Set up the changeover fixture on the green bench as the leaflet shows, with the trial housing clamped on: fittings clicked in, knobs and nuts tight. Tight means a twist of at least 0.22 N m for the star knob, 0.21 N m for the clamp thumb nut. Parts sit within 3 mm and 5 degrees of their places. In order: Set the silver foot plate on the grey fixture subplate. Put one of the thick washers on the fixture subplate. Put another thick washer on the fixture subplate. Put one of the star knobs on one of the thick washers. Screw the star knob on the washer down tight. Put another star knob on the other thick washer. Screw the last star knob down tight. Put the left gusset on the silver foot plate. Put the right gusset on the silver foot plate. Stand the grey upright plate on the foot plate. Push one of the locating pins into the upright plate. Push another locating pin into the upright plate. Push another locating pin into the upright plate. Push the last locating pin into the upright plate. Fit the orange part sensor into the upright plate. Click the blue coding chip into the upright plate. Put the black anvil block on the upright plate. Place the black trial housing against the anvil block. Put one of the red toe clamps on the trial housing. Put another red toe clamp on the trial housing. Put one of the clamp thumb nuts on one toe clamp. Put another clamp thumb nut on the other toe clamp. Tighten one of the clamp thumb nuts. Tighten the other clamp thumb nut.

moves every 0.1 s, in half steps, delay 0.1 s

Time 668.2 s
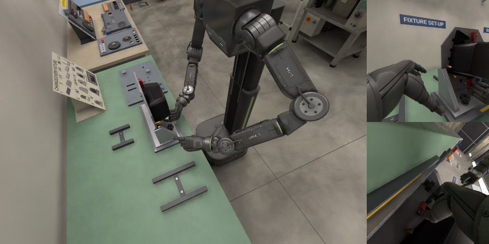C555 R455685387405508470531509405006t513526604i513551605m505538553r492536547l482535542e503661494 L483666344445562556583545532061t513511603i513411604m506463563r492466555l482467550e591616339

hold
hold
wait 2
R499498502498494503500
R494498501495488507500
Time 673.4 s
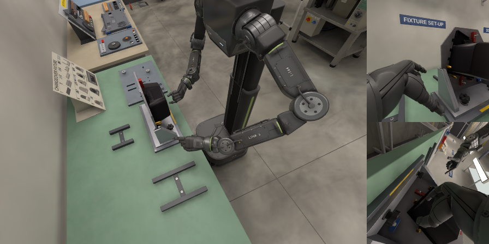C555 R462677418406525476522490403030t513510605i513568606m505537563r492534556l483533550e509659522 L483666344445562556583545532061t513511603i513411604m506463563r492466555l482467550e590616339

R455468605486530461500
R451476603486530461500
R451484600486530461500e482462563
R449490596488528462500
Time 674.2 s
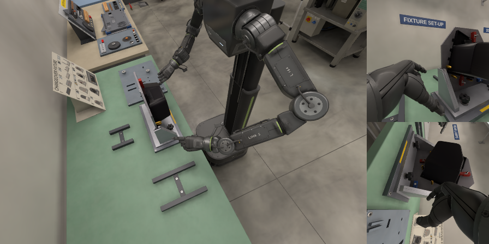C555 R446673451423564498482475405030t513510605i513568606m505537563r492534556l483533550e504647545 L483666344445562556583545532061t513511603i513411604m506463563r492466555l482467550e590616339

R448504591488530462500
R448504591488528462500
R447504592488528462500
R447504592488528462500
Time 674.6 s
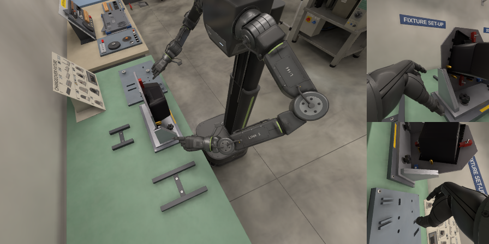C555 R438674466439579504462475411030t513510605i513568606m505537563r492534556l483533550e500638553 L483666344445562556583545532061t513511603i513411604m506463563r492466555l482467550e590616339

R447504592488528462500
R447504592488528462500e464420541
R447504592488528462500
R445502591488528462500
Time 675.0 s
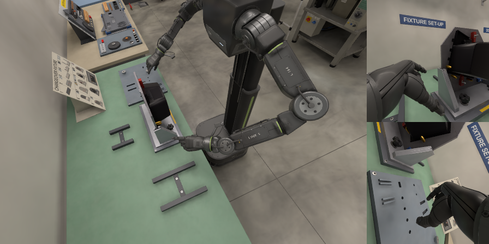C555 R429676481459591506443480420030t513510605i513568606m505537563r492534556l483533550e495626561 L483666344445562556583545532061t513511603i513411604m506463563r492466555l482467550e590616339

R447504592488528462500
R447504592488528462500
R446504594488528462500
R451516586488526465500
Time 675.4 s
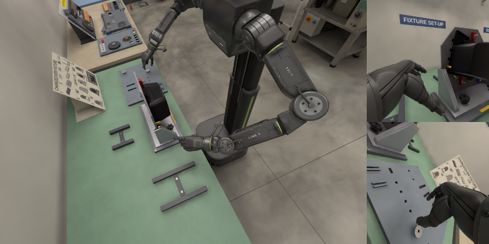C555 R421677496482598504428489432030t513510605i513568606m505537563r492534556l483533550e489613565 L483666344445562556583545532061t513511603i513411604m506463563r492466555l482467550e591616339

R458538573489524470500
R470556552492518477500
R484564530
R494552513
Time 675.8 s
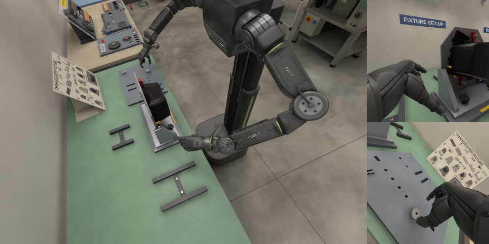C555 R414684507499600499419499442030t513510605i513568606m505537563r492534556l483533550e486610565 L483666344445562556583545532061t513511603i513411604m506463563r492466555l482467550e591616339

R500532503
hold
hold
hold
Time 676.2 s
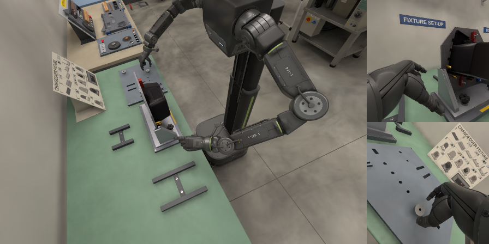C555 R414689508500600499418500442030t513510605i513568606m505537563r492534556l483533550e486614563 L483666344445562556583545532061t513511603i513411604m506463563r492466555l482467550e591616339

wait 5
R503498500
hold
hold
hold
R503510500
R504522501502500501500t500503500i500497500
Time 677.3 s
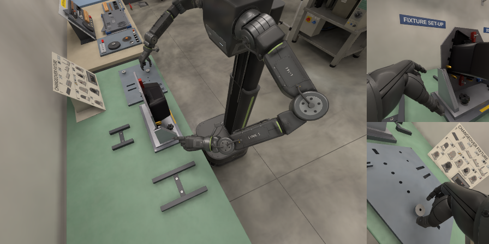C555 R414690508500600499418500442030t513510605i513568606m505537563r492534556l483533550e486614563 L483666344445562556583545532061t513511603i513411604m506463563r492466555l482467550e591616339

R504532501t500505500i500495500
R504532501
R503522500t500505500i500495500
R503510500500500500500t500504500i500495500
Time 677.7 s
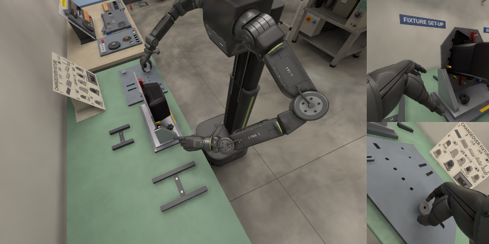C555 R414694508500600500418500442024t513514605i513564606m505537563r492534556l483533550e486617562 L483666344445562556583545532061t513511603i513411604m506463563r492466555l482467550e591616339

Rt500504500i500495500
Rt500504500i500494500
Rt500504500i500494500
Rt500505500i500494500
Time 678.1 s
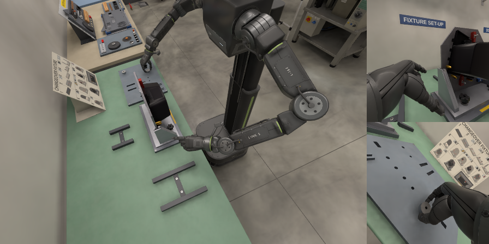C555 R414695507500600500418500442017t513518605i513558606m505537563r492534556l483533550e486618561 L483666344445562556583545532061t513511603i513411604m506463563r492466555l482467550e591616339

Rt500504499i500495499r500500499l500500499
Rt500511497i501489496m500500498r500500498l500500498
R502492501t501518495i502483494m500500497r500500497
R500476500t502519495i503483494l500500498
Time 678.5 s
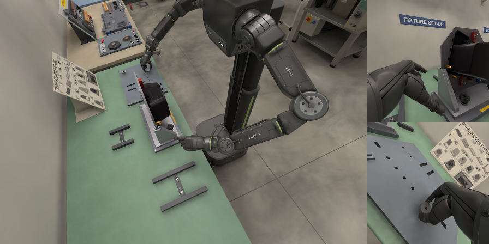C555 R414695508500600500418500442015t513519604i513556605m505537562r492534555l482533549e486618561 L483666344445562556583545532061t513511603i513411604m506463563r492466555l482467550e591616339

R501454498t502519495i503482495m500500497r500500498l500500498
R503430495500498503500m500500497r500500498
R513426478504494508500i502482494r500500498l500500498
R527438448509486519500m500500497r500500498
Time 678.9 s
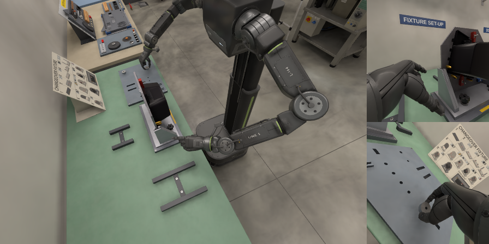C555 R414687507499600501419499442014t513520604i513556606m506537558r492534552l482533547e486614563 L483666344445562556583545532061t513511603i513411604m506463563r492466555l482467550e591616339

R538458422510478527500
R544470406513474534500m500500497r500500498l500501498
R547478403513472536500
R546480400512472538500
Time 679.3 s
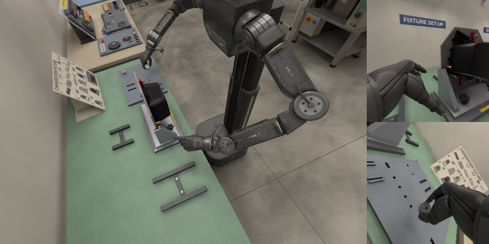C555 R420680495483598506427492432014t513519605i512555605m506537555r492534550l482534545e487614564 L483666344445562556583545532061t513511603i513411604m506463563r492466555l482467550e591616339

R546480400512472538500t501519495m500501498r499501498l500501498
R546480400512472538500
R547480403515472538500
R547480403515472538500
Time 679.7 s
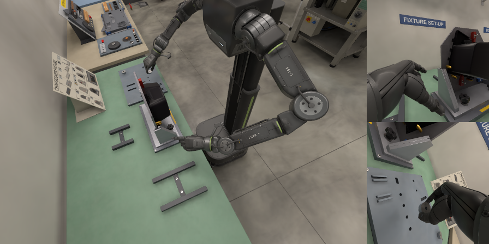C555 R426677478461592509442483421015t513519605i512555605m506538553r491535548l482535543e490625559 L483666344445562556583545532061t513511603i513411604m506463563r492466555l482467550e591616339

R547480403515474538500r500501499
R548482402512472538500
R547484403512472538500
R548488404513472536500
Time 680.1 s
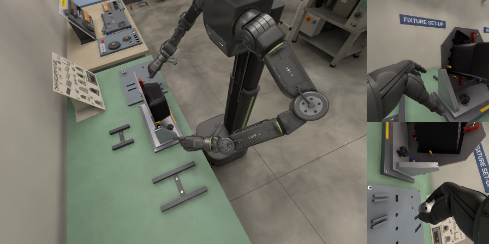C555 R433674462441580509459480411015t513519605i512555605m506538552r491535547l482535543e493637551 L483666344445562556583545532061t513511603i513411604m506463563r491466555l482467550e591616339

R552492407513472536500
R555500409513472536500
R557506413515472538500
R560512415515472538500e521538446
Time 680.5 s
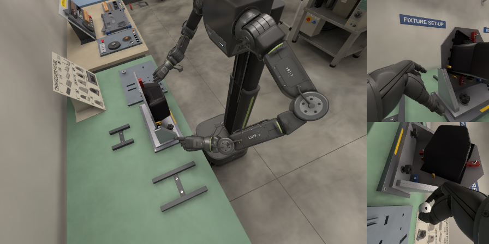C555 R441672446424565504478481404015t513519605i512555605m506538552r491535547l482535543e496647540 L483666344445562556583545532061t513511603i513411604m506463563r492466555l482467550e591616339

R563516418513472536500e520534448
R565520419513472536500
R564522420513470536500
R564524420513470536500
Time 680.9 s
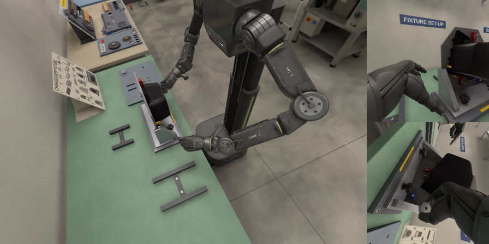C555 R451675431412547496497486401015t513519605i512555605m506538552r491535547l482535543e499653531 L483666344445562556583545532061t513511603i513411604m506463563r492466555l482467550e590616339

R564524420513470536500
R564524420515472538500
R564524420515472538500
R564524420515472538500e506514443
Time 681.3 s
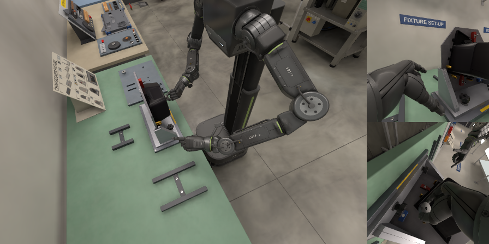C555 R461678417405528485515496401015t513519605i512555605m506538552r491535547l482535543e503658522 L483666344445562556583545532061t513511603i513411604m506463563r492466555l482467550e590616339

R563524422513470536500
R561522421515470535500t500519494i503483494r500501500
R544522424514474532500
R518518430510478527500
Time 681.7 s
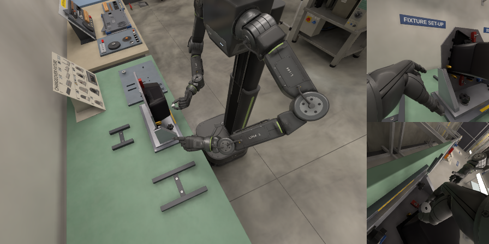C555 R471682403405510471530509405014t512520604i512556605m506538552r492536547l482535543e505660513 L483666344445562556583545532061t513511603i513411604m506463563r492466555l482467550e590616339

R486512441508484520500
R458506455
R441502466
R432500471
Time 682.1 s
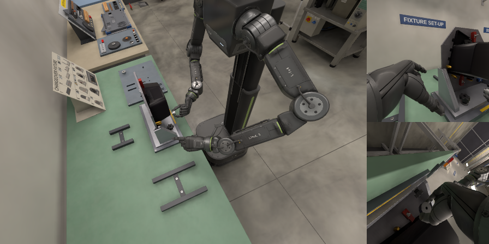C555 R469683393407500463536517408014t511520604i513556605m506538552r492536547l482535543e502661503 L483666344445562556583545532061t513511603i513411604m506463563r491466555l482467550e590616339

R434500475
R441500480
R454498485
hold
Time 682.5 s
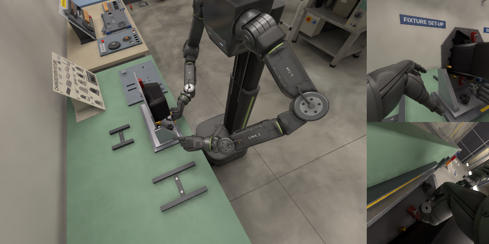C555 R458684388407500463537517409014t511520604i513556605m506538552r492536547l482535543e497659498 L483666344445562556583545532061t513511603i513411604m506463563r492466555l482467550e590616339

hold
hold
R500498503t503518495i503482494
hold
hold
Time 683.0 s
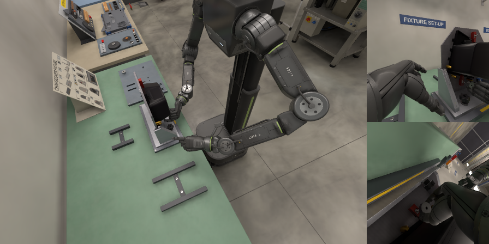C555 R456684387407501463537517409014t512520604i513556605m506538552r492536547l482535543e495658496 L483666344445562556583545532061t513511603i513411604m506463563r492466555l482467550e591616339

hold
R497500500500496500500
R493502500501492498500
R491504499501492498500
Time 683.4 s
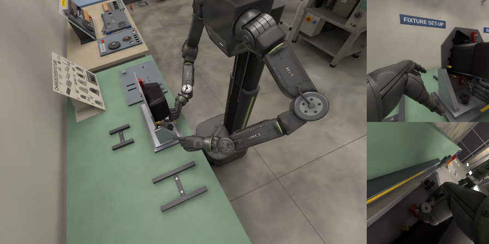C555 R456684387407501462537517409014t513520604i513556605m506538552r492536547l482535543e495658496 L483666344445562556583545532061t513511603i513411604m506463563r492466555l482467550e590616339

R490504497501492498500
R490502497
R490500497
R490500497
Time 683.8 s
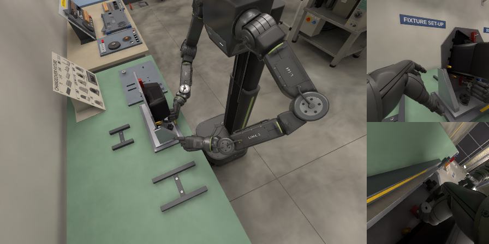C555 R454685386409502458541518411014t513520604i513556605m506538552r492536547l482535543e493658496 L483666344445562556583545532061t513511603i513411604m506463563r491466555l482467550e590616339

R490498497
R491498499
hold
hold
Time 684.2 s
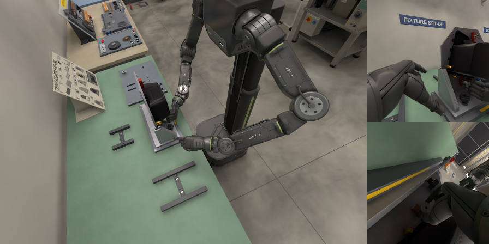C555 R452685386409502458542518411014t513520604i513556605m506538552r492536547l482535543e492657496 L483666344445562556583545532061t513511603i513411604m506463563r492466555l482467550e590616339

hold
hold
hold
hold
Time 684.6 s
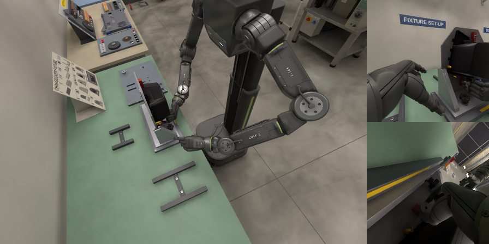C555 R452685386409502458542518411014t513520604i513556605m506538552r492536547l482535543e492657496 L483666344445562556583545532061t513511603i513411604m506463563r492466555l482467550e590616339

hold
hold
R500500503
hold
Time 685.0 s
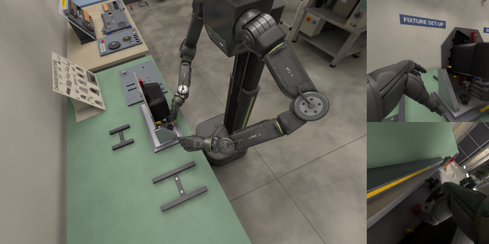C555 R452685386409502458542518411014t513520604i513556605m506538552r492536547l482535543e492657496 L483666344445562556583545532061t513511603i513411604m506463563r492466555l482467550e590616339

hold
hold
R496498502
R494498501
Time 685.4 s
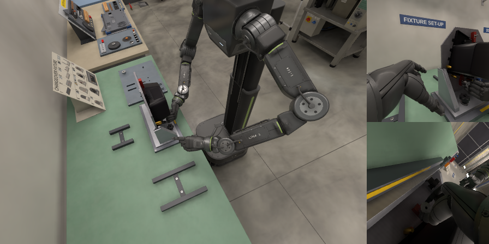C555 R452685386409502458542518411014t512520604i513556605m506538552r492536547l482535543e492657495 L483666344445562556583545532061t513511603i513411604m506463563r492466555l482467550e590616339

R491498499
R491500499
hold
hold
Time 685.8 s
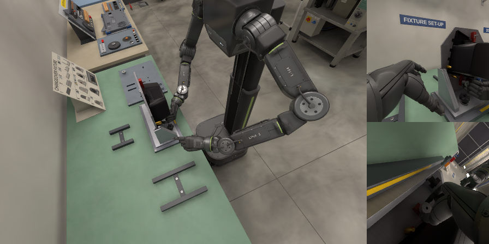C555 R451685385409502458542518411014t512520604i513556605m506538552r492536547l482535543e491657495 L483666344445562556583545532061t513511603i513411604m506463563r491466555l482467550e590616339

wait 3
Rt505518495
hold
hold
Rt502509498i501491497
R499500502t499500500i500500501
Rt500499500i500501500
R502498504
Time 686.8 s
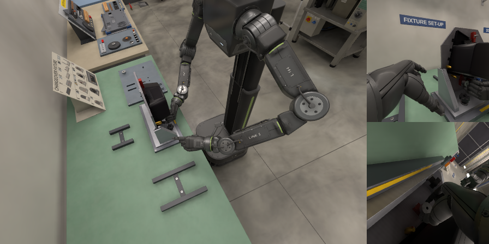C555 R451685385409502458542518411016t511519604i512557606m506538552r492536547l482535543e491657495 L483666344445562556583545532061t513511603i513411604m506463563r492466555l482467550e590616339

R520498509t500499500i500501499
R543498518t500498500i500502500e512506521
R571500531t500492500i500509500m500499503r500499502l500499502e526512533
R593498539t501490500i500510500m500499505r500499503e537514541
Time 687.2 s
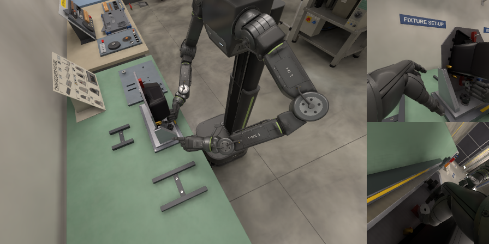C555 R454685387409502458542518411019t511517604i512559605m506538552r492536547l482535543e492657496 L483666344445562556583545532061t513511603i513411604m506463563r492466555l482467550e590616339

R602498546498502499500t501494500m500500506r500498506l500498505e548516546
R598496552497504498500m500500505l500500503
R566486566493512490500m500500505r500500503l500500502
R525476582488520482500r500500502l501500501
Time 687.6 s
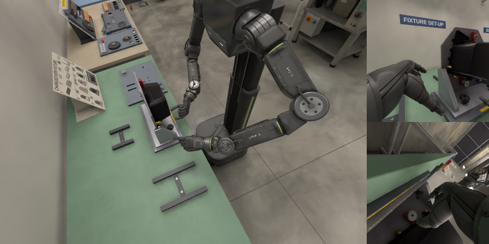C555 R470685394409503459541516410031t512510604i512568605m506537559r492534553l481534547e499660504 L483666344445562556583545532061t513511603i513411604m506463563r491466555l482467550e591616339

R487468591485528477500r500500502l500500501
R463462597482534473500l500500501
R452460596481536472500l500500501
R449460596481536472500r500500501l500500501e508486562
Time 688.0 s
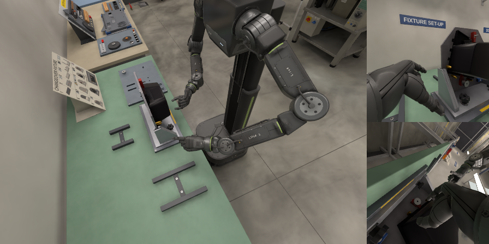C555 R469680409405513473528504404031t512510604i512569605m506537562r492534555l481534548e504660516 L483666344445562556583545532061t513511603i513411604m506463563r492466555l482467550e590616339

R444462595481536472500
R442464596481536472500
R436468594482536470500l501499501
R430474592482536470500
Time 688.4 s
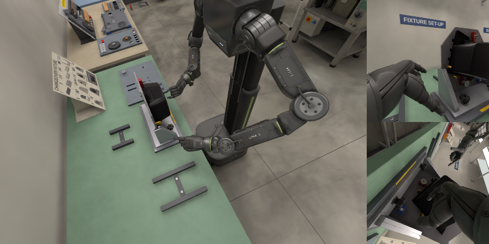C555 R460674425405528490508491401031t512510604i512569605m506537562r492534555l481534549e505657526 L483666344445562556583545532061t513511603i513411604m506463563r492466555l482467550e590616339

R424480590482536470500
R415488589481536472500
R409492587482536473500e475474536
R404498587482534473500
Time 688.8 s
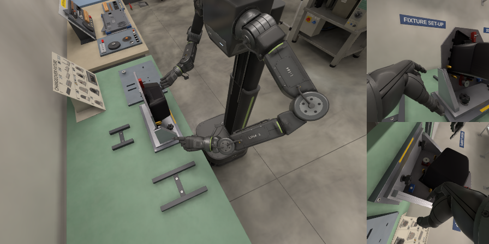C555 R447672440410544504486481403031t512510604i512569605m506537562r492534556l482533550e504653534 L483666344445562556583545532061t513511603i513411604m506463563r492466555l482467550e590616339

R403500585482534470500
R401502587482534470500
R401502587482536470500
R401502587482536470500
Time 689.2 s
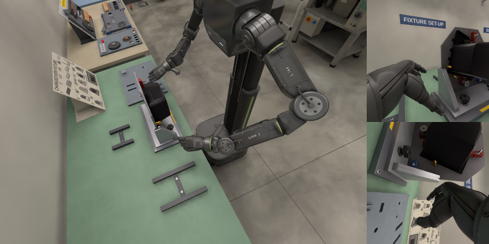C555 R431673455421560515464476410031t512510604i512569605m506537562r492534556l482533550e499649539 L483666344445562556583545532061t513511603i513411604m506463563r492466555l482467550e590616339

R401500584482536470500
R401500584482534470500
R400500586484534471500
R401502587482534470500e452466512
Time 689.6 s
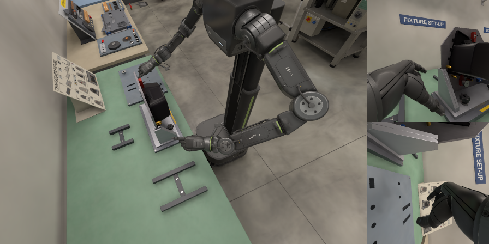C555 R414674469437574523443476422031t512510604i512569605m506537562r492534556l482533550e493644542 L483666344445562556583545532061t513511603i513411604m506463563r492466555l482467550e590616339

R401502587482534470500e451466507
R401502587482534470500e450466501
R400502589482534470500e449468493
R400502589484534471500e448470487
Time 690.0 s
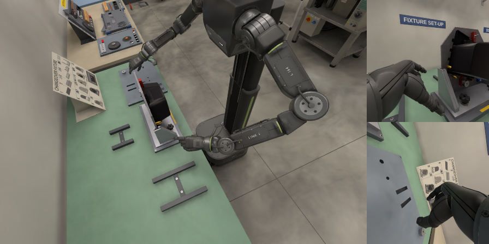C555 R398676483456586525425481437031t512510604i512569605m506537562r492534556l482533550e485639544 L483666344445562556583545532061t513511603i513411604m506463563r492466555l482467550e591616339

R400502589484534471500
R401502587482534473500
R401502587481534472500
R403508585482534473500
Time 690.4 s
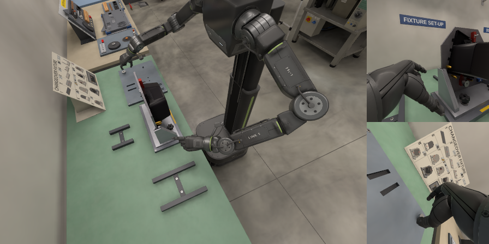C555 R382677497477594523412489454031t512510604i512569605m506537562r492534556l482533550e476634541 L483666344445562556583545532061t513511603i513411604m506463563r492466555l482467550e591616339

R416526573486530475500
R435548557489522480500
R464560533494514488500
R486560517
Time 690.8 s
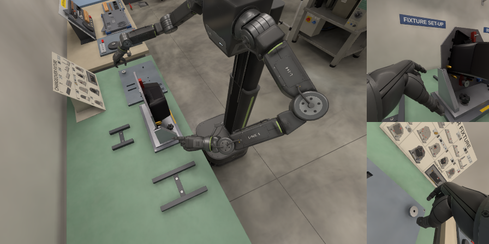C555 R368682509494598517405499470031t512510604i512569605m506537562r492534556l482533550e465629531 L483666344445562556583545532061t513511603i513411604m506463563r492466555l482467550e591616339

R499542504
R502522501
hold
hold
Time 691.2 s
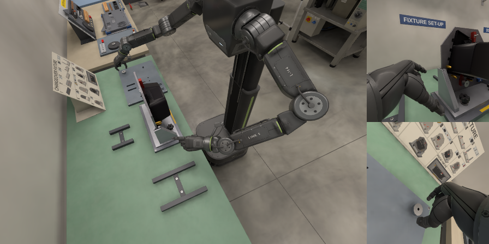C555 R367689510496599516404500472031t512510604i512569605m506537562r492534556l482533550e463630525 L483666344445562556583545532061t513511603i513411604m506463563r491466555l482467550e591616339

hold
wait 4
R504498501
hold
hold
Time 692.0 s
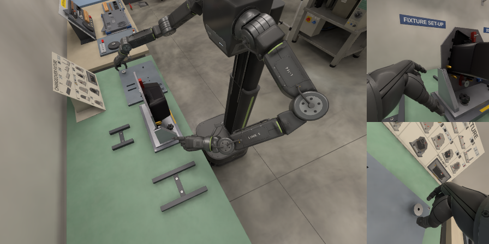C555 R367689510495598517404500472031t512510604i512569605m506537562r492534556l482533550e463630525 L483666344445562556583545532061t513511603i513411604m506463563r492466555l482467550e591616339

hold
R504512501
R504526501500502500500t500503500i500497500
R506536499t500505500i500495500
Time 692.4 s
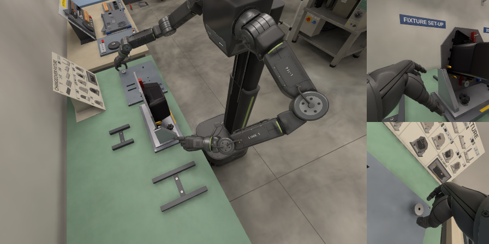C555 R367690510495599517404500472031t512510604i512569605m506537562r492534556l482533550e463630525 L483666344445562556583545532061t513511603i513411604m506463563r492466555l482467550e591616339

R504534501t500505500i500495500
R503522500t500504500i500495500
Rt500504500i500495500
Rt500504500i500495500
